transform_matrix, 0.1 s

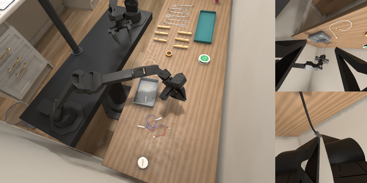R 665 -176 155, 79 -17 -59, 27 96 8, 6. L 228 60 165, 57 -52 -64, 68 74 0, 66. Camera 653 -506 818, -28 38 -88, 90 42 -11
right matrix: -0.550 0.268 0.791 0.665 0.224 0.960 -0.169 -0.176 -0.805 0.084 -0.588 0.155; gripper: 0.006
left matrix: -0.467 0.678 0.568 0.228 0.433 0.735 -0.521 0.060 -0.770 0.002 -0.637 0.165; gripper: 0.066

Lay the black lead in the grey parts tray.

right matrix: -0.566 0.184 0.803 0.666 0.204 0.976 -0.080 -0.176 -0.799 0.118 -0.590 0.206; gripper: 0.000
left matrix: -0.468 0.678 0.567 0.228 0.434 0.735 -0.521 0.060 -0.770 0.003 -0.638 0.165
